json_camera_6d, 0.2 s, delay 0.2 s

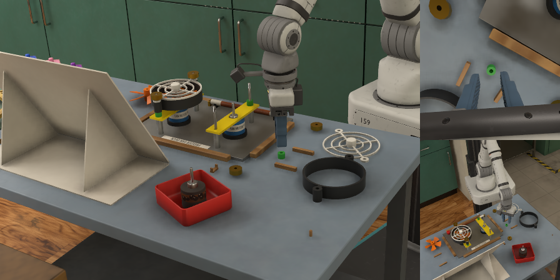R 151 -6 1455, 6 90 44, 1 -44 90, 30. Base. Camera 699, -7 -89 -44
{"arm": {"position": [0.151, -0.006, 1.455], "rotation": [-0.998, 0.048, 0.039, 0.014, -0.441, 0.897], "gripper": 0.030}, "base": [0.000, 0.000, 0.000]}

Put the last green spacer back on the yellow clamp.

{"arm": {"position": [0.153, 0.012, 1.464], "rotation": [-0.998, 0.048, 0.040, 0.015, -0.441, 0.898], "gripper": 0.030}, "base": [0.000, 0.000, 0.000]}
